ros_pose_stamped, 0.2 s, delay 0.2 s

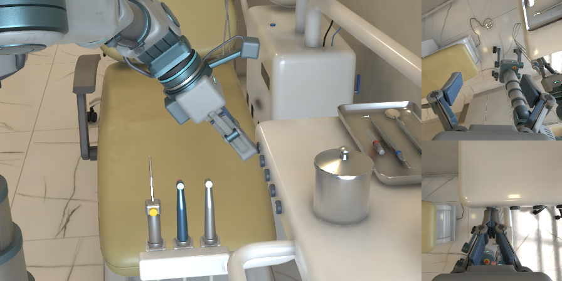R 465 34 980, 53 23 -82, 41 -91 0, 0. L 522 255 1205, 0 0 -100, 0 -100 0, 96. Camera 704 -818 1433, -29 85 -45, 95 31 -2
right_pose: {position: {x: 0.4652, y: 0.0344, z: 0.9798}, orientation: {x: -0.932, y: -0.199, z: -0.297, w: 0.062}}
right_gripper: {position: 0.0000}
left_pose: {position: {x: 0.5217, y: 0.2550, z: 1.2052}, orientation: {x: 1.000, y: 0.001, z: -0.001, w: 0.001}}
left_gripper: {position: 0.0960}

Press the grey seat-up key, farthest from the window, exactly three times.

right_pose: {position: {x: 0.4556, y: 0.0301, z: 0.9806}, orientation: {x: -0.931, y: -0.200, z: -0.298, w: 0.063}}
right_gripper: {position: 0.0003}
left_pose: {position: {x: 0.5218, y: 0.2552, z: 1.2052}, orientation: {x: 1.000, y: 0.001, z: -0.001, w: 0.000}}
